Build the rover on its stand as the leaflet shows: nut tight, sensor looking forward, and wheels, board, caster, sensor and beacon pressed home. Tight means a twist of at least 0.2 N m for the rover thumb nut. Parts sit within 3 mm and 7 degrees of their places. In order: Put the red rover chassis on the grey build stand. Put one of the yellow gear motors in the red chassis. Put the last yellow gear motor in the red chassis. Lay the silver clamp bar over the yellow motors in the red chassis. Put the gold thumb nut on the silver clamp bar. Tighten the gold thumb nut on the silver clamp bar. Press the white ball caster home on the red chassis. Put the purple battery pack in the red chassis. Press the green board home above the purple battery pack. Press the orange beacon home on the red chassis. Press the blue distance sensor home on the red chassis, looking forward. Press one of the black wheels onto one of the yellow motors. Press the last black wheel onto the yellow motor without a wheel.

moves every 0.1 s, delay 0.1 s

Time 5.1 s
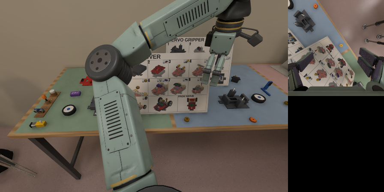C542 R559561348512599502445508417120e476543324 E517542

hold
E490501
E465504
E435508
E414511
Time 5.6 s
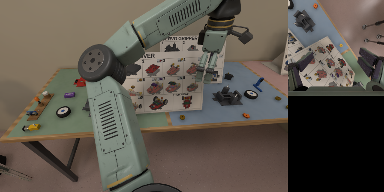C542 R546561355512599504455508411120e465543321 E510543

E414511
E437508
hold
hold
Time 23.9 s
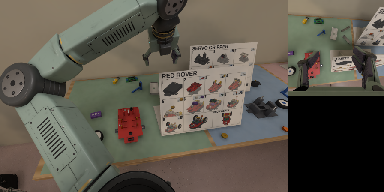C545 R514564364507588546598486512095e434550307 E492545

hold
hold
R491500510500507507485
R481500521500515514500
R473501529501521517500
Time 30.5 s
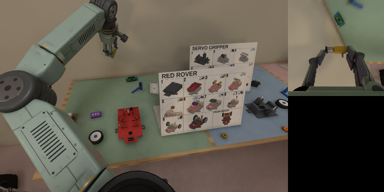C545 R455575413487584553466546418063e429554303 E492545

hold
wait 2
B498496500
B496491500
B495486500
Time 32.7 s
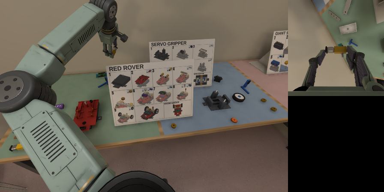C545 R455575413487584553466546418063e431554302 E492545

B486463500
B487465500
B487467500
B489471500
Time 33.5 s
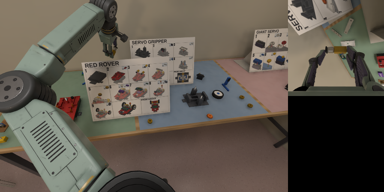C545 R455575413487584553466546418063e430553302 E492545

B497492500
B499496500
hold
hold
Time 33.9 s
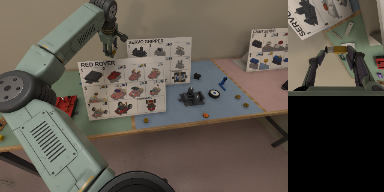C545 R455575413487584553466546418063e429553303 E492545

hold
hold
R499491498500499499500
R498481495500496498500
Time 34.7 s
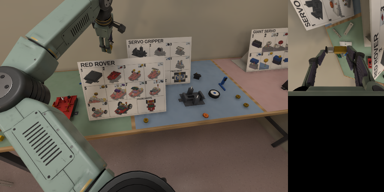C545 R451563405484584552492551415063e427547296 E492545

R482490464503468483500
R482495463503468483500
R482499464504468484500
R482502464504468484500e484507473
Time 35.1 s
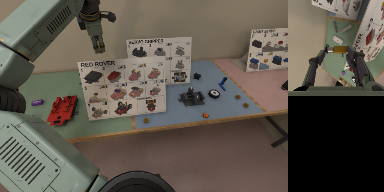C545 R444558389481585549544552426063e420546284 E492545

R482506463504468484500
R482508464504468485500
R482512464504467485500
R482515463505466485500
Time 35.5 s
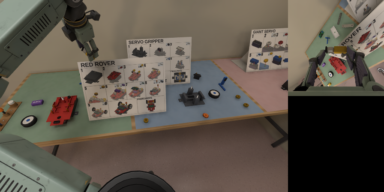C545 R436561373478586545582541461063e414550271 E492545

R482519463505467486500
R481523462506467487500
R482527464507467489500
R482532464507466491500
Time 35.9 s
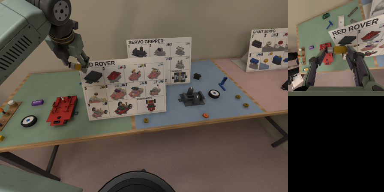C545 R428570357474587542596524510063e409556255 E492545

R482540464509466493500e493524463
R482546466510468496500e494530464
R483553469511471498500
R486556473510476499500
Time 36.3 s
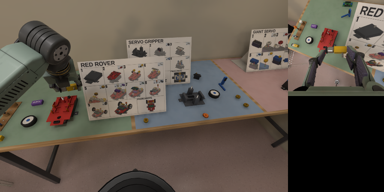C545 R420588342461583539581511558063e407568239 E492545

R490558479509481500500
R492561484508485501500
R494563489506490501500
R496561492504494500500
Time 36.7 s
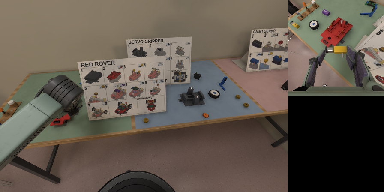C545 R416613333450578538563502578063e407583229 E492545

R499551496502497500500
R500540498
R500526499
R500516500
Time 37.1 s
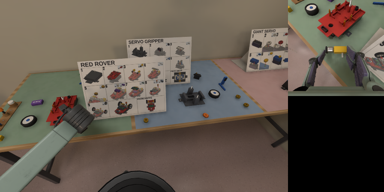C545 R415634332448577538560500580063e409593226 E492545

R500507500
hold
hold
R500501500500500500514
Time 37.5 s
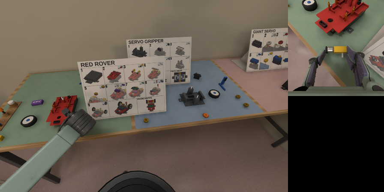C545 R415636332448576538560500580063e409594226 E492545

R500501500500500500511
hold
hold
hold
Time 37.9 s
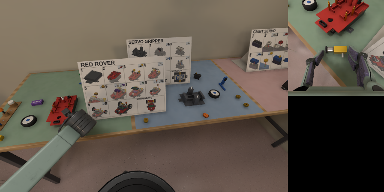C545 R415637332448576538560500580074e409594226 E492545

hold
R500500500498499497500
R499501501494499492500
R498501501489500486500
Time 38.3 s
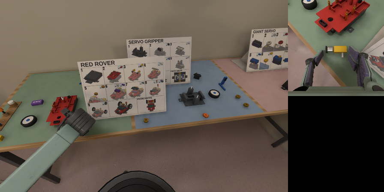C545 R415637332452581535559500581074e409594228 E492545

R497500501485500480500
R497500502483500477500
R498500502482500476500
R499499502484500478500
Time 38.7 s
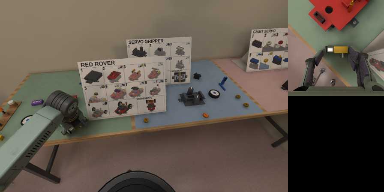C545 R414637333482597513559501581074e407590237 E492545

R499499502487500482500e497491521
R499499501492500488477
hold
R500500500499500500500
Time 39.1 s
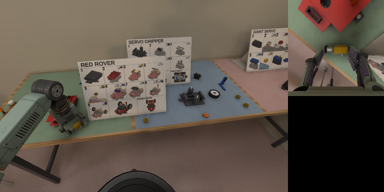C545 R414637333500600500559499580070e406588244 E492545

hold
hold
hold
hold
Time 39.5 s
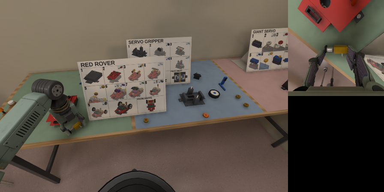C545 R414636333499600500560500580063e406588244 E492545

hold
R500495500
R500485500
R500477500e499481500
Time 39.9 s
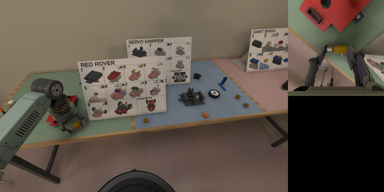C545 R414634333499600500559500580063e406586244 E492545

R500475500e498472499
R500482500e499475499
R500492500500500499500e500488498
R500498500
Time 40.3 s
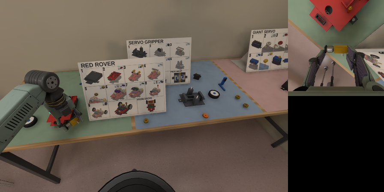C545 R414627333500600500559500580063e405578244 E492545

hold
hold
hold
R498490505504497504500
R495480512508494507500
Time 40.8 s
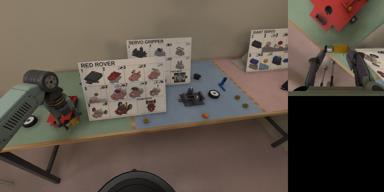C545 R414627333499600501559500581063e406577243 E492545

R491477524515489511500
R487481536521483513500
R483486546519477509500
R481490554515474501500
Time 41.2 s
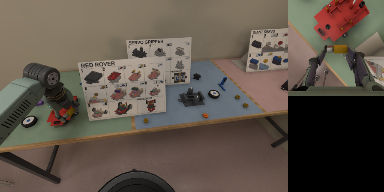C545 R409618345481596521542488590063e406574246 E492545

R481496556509474494500
R481501553502474490500
R485505541494478487500
R490507531488483485500
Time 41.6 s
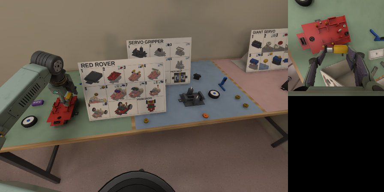C545 R401616368483596521504479598063e408574269 E492545

R494511522486488487500
R496513516487492490500
R498509508493496494500
hold
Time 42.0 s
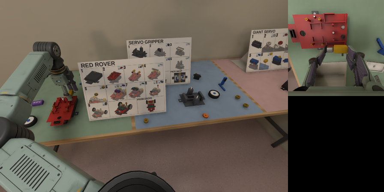C545 R398621376499600501485499599063e415573289 E492545

hold
hold
R499504500500500496500
R498508499500499492500
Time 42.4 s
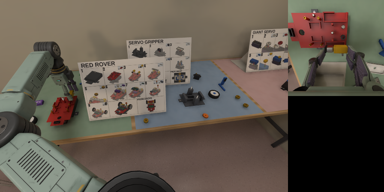C545 R398621376500600501485499599063e415574289 E492545

R497510499501499491500
R498509499502500491500
R499508500
R499506500
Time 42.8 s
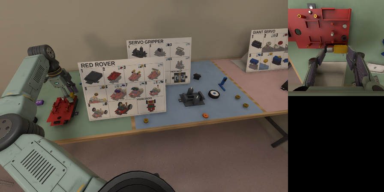C545 R397625376513599502484500599063e415577289 E492545

R500504500
R500502499
R499502498499500502500
R499502497499500504500
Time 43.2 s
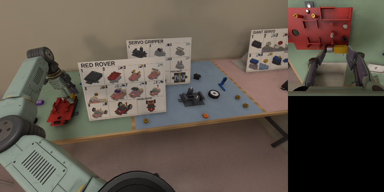C545 R397627376513599502484500599063e415578289 E492545

R501503498499500508500
R502503500499500511500
R501504501499500508500
R501503501
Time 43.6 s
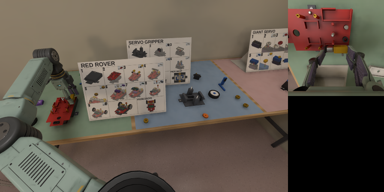C545 R397628375501600501485500599063e414577287 E492545

R501502501
hold
R500500500
hold
R500500500500500500514
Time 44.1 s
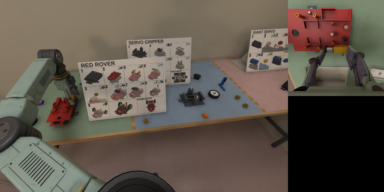C545 R397629376500600500485500599063e414577287 E492545

R500500500500500500511
hold
hold
hold
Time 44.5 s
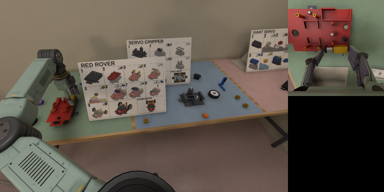C545 R397629376500600500485500599074e414577287 E492545

hold
R499488499501500500500
R496476497503502502506
R486474491511507509500e486495466
R476480483519512516500
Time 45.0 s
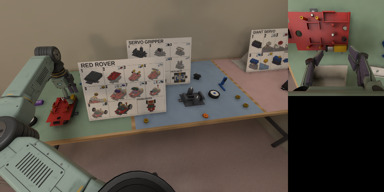C545 R396622375497600504487495599077e412575281 E492545

R468486475519516521500
R464489471515519524500
R459492467506521525500
R454494462497522524500
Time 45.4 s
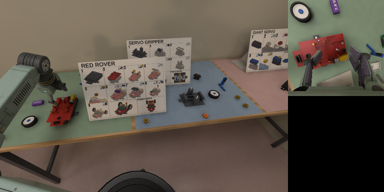C545 R382617364470590532518472594080e406576252 E492545

R451496460490522520500
R451498459486522516500
R451500459484522513500
R450502458484522512500
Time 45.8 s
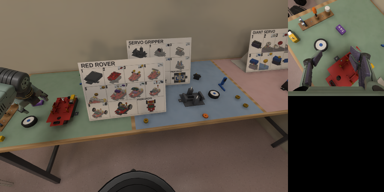C545 R361615346456584531554497584080e406572237 E492545

R452503460488522510500
R453505460492524508500
R458507464501524505500
R464508470511524502500
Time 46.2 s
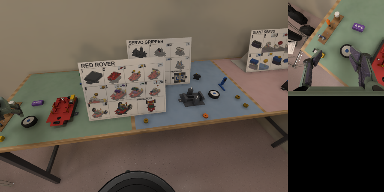C545 R340617329456583534578517560080e408575226 E492545

R472508477517521501500
R478507483519517501500
R483508487520514501500
R485510488520512502500
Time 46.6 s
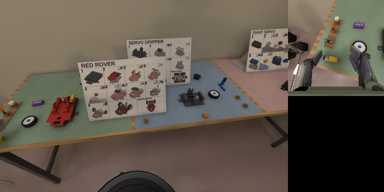C545 R329620319470570564593505537080e412593217 E492545

R487513490518509502500
R490515492515507502500
R495511496509504502500
hold
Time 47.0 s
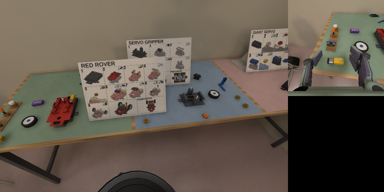C545 R324626315478551583597500526080e415607219 E492545

R500500501
hold
R500502500
R501509499500501500500
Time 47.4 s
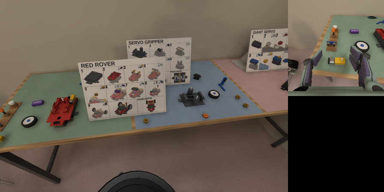C545 R324626315478550584597500526080e415607219 E492545

R502518498500502500500
R502522498500502500500
R500521499
R500516500
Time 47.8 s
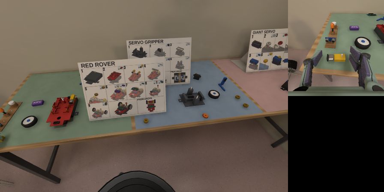C545 R324633314479550584597501523080e416611220 E492545

R500510500500500500471
R500505500
R500502500
hold
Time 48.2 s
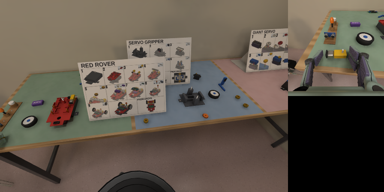C545 R324637315479550584597501523068e416613220 E492545

hold
hold
hold
hold
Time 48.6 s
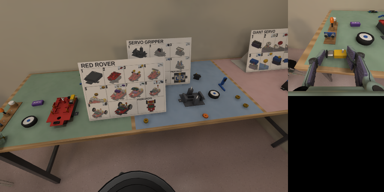C545 R324637314479550584597500523063e416613220 E492545

R500497500
R500485500499500500500
R500469500498499501500
R500456499492498503500
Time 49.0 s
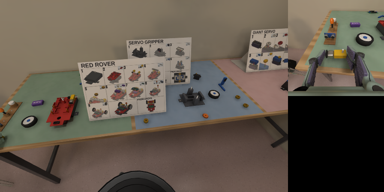C545 R324633314479551584597501524063e416609219 E492545

R500452499485496504500
R499459499479494506500
R499471499476492508500
R500483499473491509500
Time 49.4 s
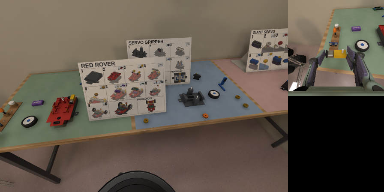C545 R324615314469567567595514529063e411588217 E492545

R499489498472491510500
R499494498475492509500
R499497498480493507500
R500498499488496504500
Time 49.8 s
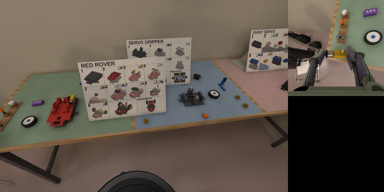C545 R324611313453581534587538530063e409570224 E492545

R500499500
hold
hold
hold
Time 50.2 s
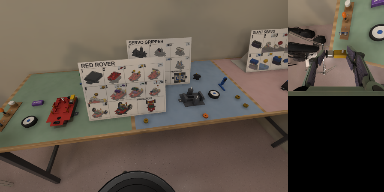C545 R324611313450582527586542529063e409568225 E492545

hold
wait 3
B501502500
B505505500
B510511500
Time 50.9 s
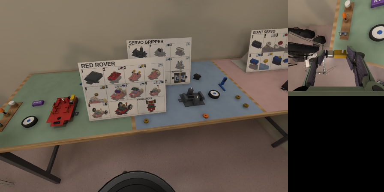C545 R323610313450582527586542529063e409568225 E492545

R500501501 B515516500
B520522500
B525527500
B529531500
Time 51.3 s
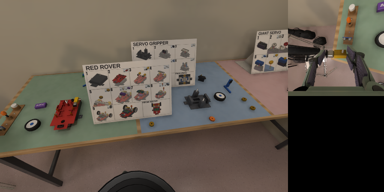C545 R324610313450582527586542529063e409568225 E492545

B531534500
B534538500
B537541500
B538541500
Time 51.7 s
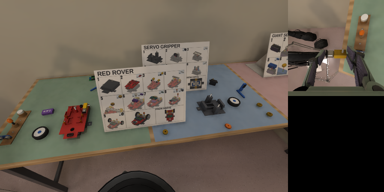C545 R324611313450582527586542529063e409568225 E492545

B538541499
R501499500500500501500 B538542499
B538542500
B536540500
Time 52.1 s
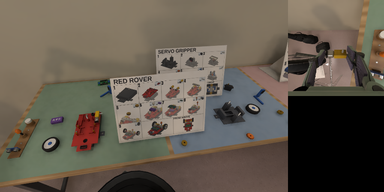C545 R324611313450582527586543529063e410568225 E492545

B534538500
B532535500
B528530500
B524526500
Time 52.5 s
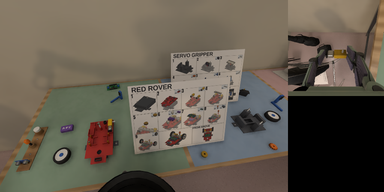C545 R324611313450582527586543529063e409568225 E492545

B520522500
B516517500
B511512500
hold
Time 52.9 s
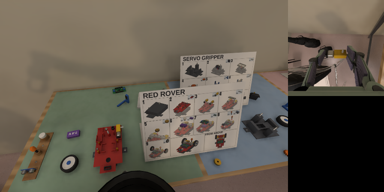C545 R324611313450582527586543529063e409568225 E492545

hold
hold
hold
hold
